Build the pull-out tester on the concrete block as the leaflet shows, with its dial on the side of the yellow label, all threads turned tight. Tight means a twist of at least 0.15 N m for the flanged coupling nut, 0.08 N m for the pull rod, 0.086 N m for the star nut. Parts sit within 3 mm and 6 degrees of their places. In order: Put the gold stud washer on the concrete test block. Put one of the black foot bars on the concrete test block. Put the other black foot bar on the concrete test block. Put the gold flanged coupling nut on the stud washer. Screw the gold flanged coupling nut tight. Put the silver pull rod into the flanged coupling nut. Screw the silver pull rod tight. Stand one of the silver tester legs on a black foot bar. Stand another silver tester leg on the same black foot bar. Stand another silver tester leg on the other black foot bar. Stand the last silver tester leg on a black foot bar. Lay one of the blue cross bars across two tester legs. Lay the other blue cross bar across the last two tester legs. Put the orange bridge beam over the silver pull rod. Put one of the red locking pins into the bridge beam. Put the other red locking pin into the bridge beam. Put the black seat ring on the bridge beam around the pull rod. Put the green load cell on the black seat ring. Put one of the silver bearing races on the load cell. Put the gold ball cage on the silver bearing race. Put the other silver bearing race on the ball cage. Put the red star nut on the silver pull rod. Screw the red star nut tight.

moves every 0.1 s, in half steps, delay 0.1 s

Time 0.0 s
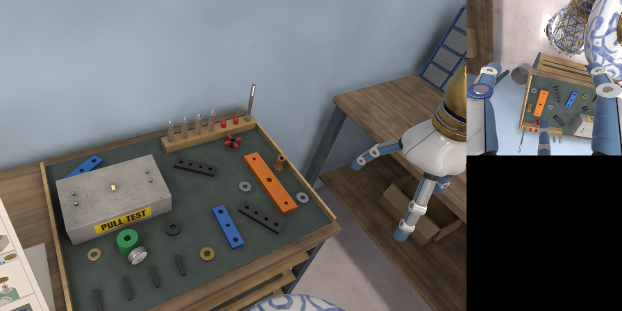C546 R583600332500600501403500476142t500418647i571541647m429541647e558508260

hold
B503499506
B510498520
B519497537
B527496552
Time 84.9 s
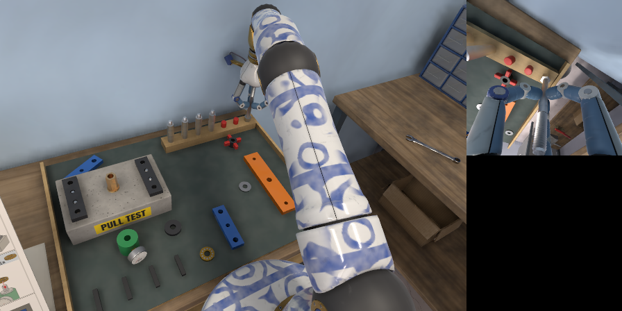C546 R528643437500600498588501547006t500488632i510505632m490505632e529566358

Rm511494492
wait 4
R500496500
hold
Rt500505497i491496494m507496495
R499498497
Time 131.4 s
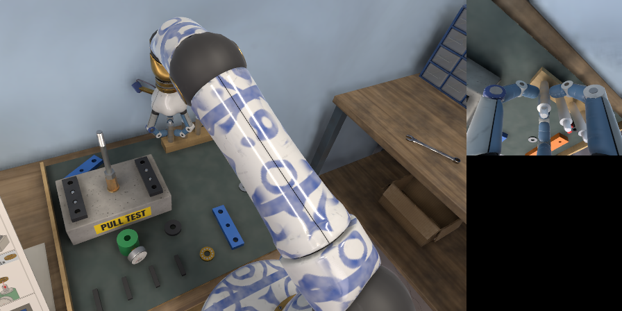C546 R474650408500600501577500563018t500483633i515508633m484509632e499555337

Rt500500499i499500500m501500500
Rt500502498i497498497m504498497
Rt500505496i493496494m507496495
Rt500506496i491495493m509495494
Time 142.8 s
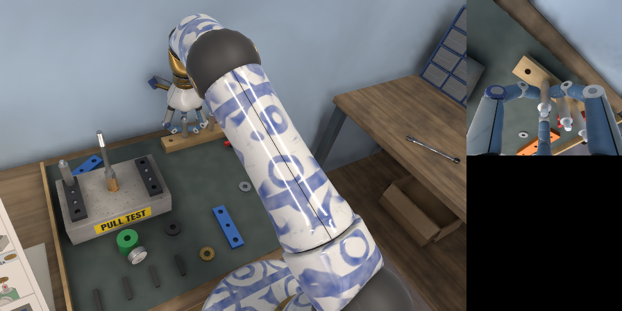C546 R483649413499600500577501563015t500485633i514508633m487508633e504556341

Rt500502497i495497496m504497496
Rt500505496i492495494m508496494
Rt500506496i491495494m509495494
Ri492496495m508496495
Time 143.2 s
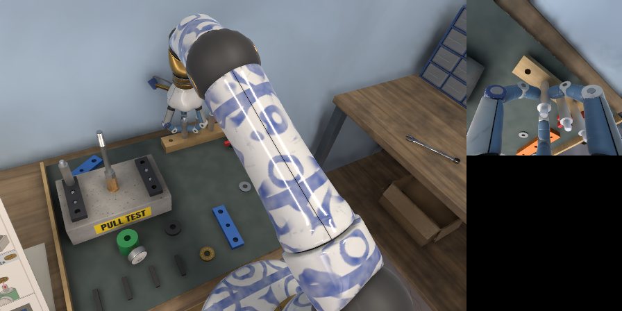C546 R483649413499600500577501563013t500486631i513507632m487507632e504556341

hold
Rt500505497
hold
R500496500
R500476500
R500452500
R499422497
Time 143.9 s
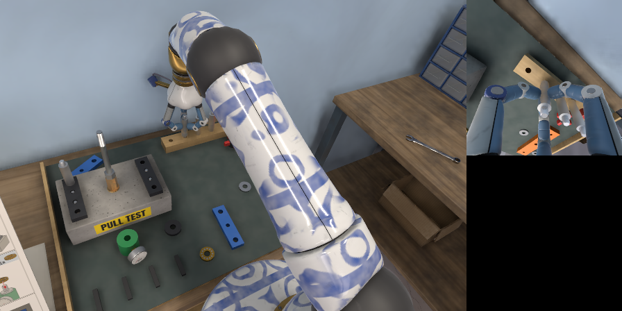C546 R483646413499600500577501563013t500486632i513507632m487507632e504555341

R497402494
R494392490
R492392486
R487394479
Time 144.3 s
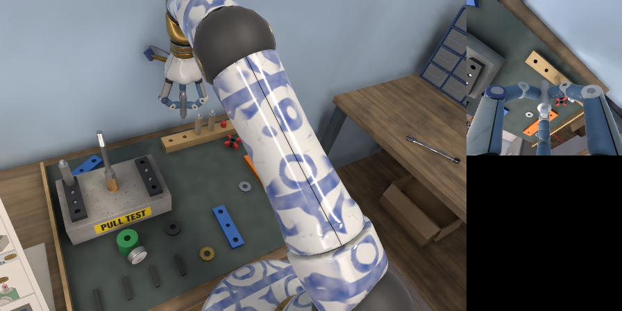C546 R482626411499600500577501563013t500486632i513507632m487507632e506546336

R482398471500502500500
R477400464500504500500
R474404456498504499500
R469412448499504497500
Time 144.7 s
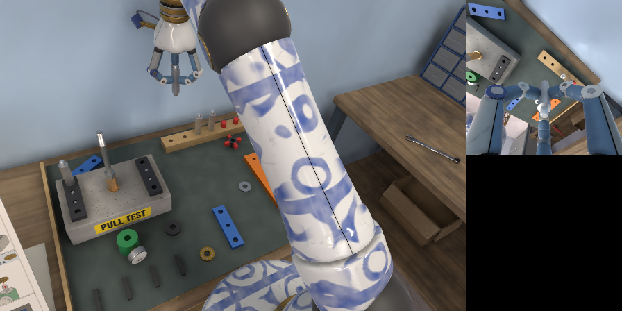C546 R478604405499600501578501562013t500486632i513507632m487507632e508538330

R462420440499504497500
R457428430498506499500
R452438425498506499500
R449452419498506499500
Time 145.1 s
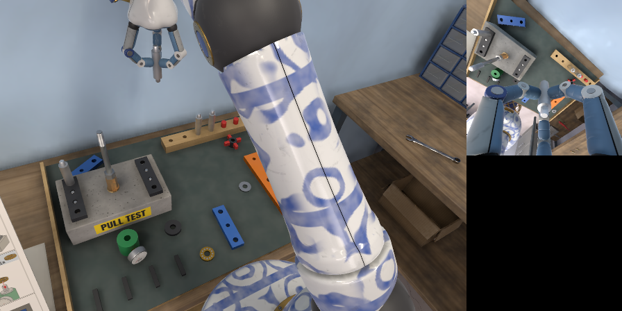C546 R468586389500600501581500559013t500486631i513507632m487507632e508530318

R448466413500506500500
R447482411500506500500e492476441
R445496410498506499500e490482444
R443514409498506499500e492486449
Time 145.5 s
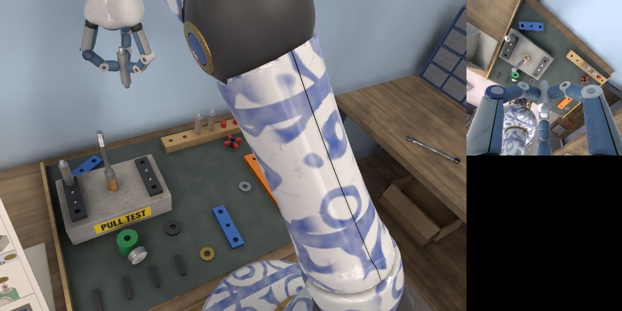C546 R457582370500600501584500555013t500486631i513507632m487507632e506524305

R446528412500506500500e494490453
R452542418500506500500e492494457
R455558425
R459570434500504500500
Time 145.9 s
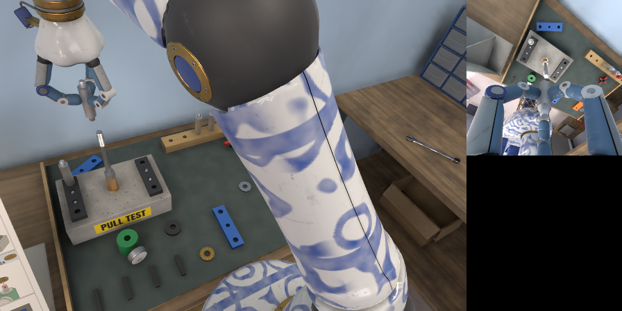C546 R446591352500600501586499552013t500486631i513507632m487507632e505523296

R464580441499504502500
R470590451499504502500
R479596461
R484596471
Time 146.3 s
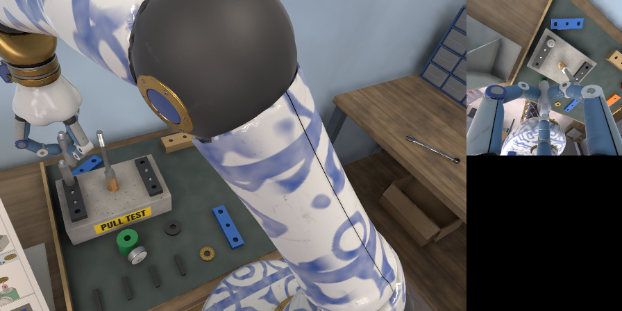C546 R440610342500600500587500549013t500486631i513507632m487507632e500525292

R488594480
R492580489
R497562494
R499544497
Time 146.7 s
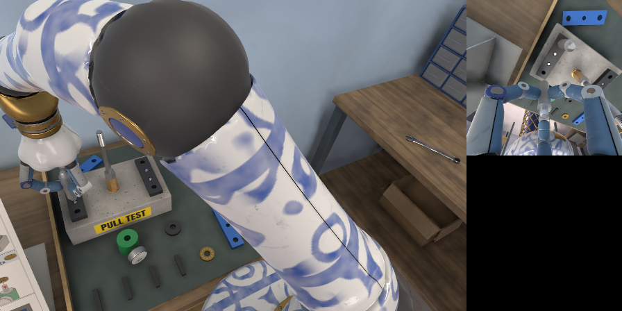C546 R438627339500600500587500549013t500486631i513507632m487507632e495530292

R501530498
hold
R502504501
hold
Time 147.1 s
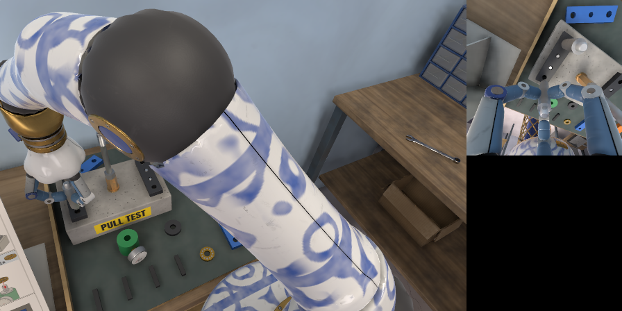C546 R438631338500600500587500549013t500486631i513507632m487507632e493531292

hold
hold
R497502501
R497508501
R497510501
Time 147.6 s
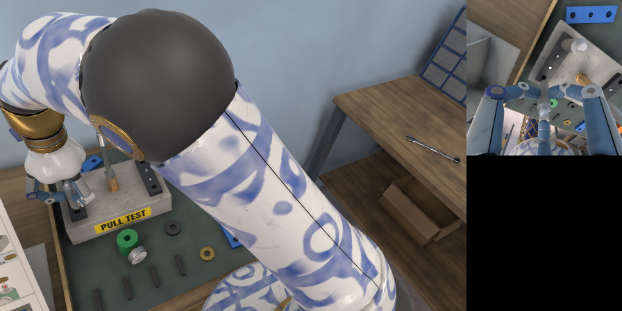C546 R437632339500600500587500549013t500486631i513507632m487507632e493531293

R499510502
R499510502
R499510502t500504498i491496494m508496495
R500510500
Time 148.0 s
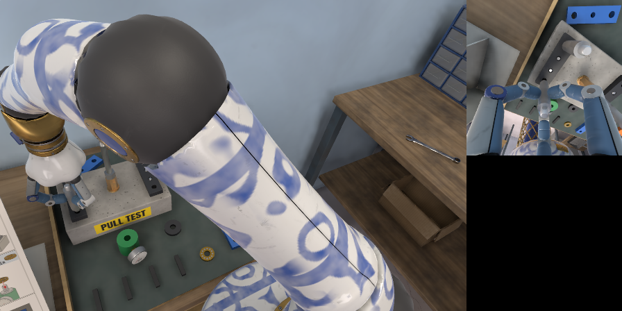C546 R437634339500600500587500549013t500486631i513507632m487507632e492532293

R500512500
R500512500
R500510500
R500510500
